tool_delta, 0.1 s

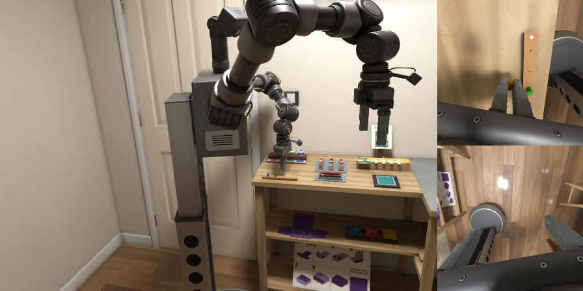R 365 277 834, 0 100 0, -5 0 -100, 110. L 283 702 1668, 0 100 0, -56 0 -83, 9. Base. Camera 1611, -3 32 95, 100 8 0

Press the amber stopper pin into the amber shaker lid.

R500499499500500500500 L478452490500500500491 B500500500
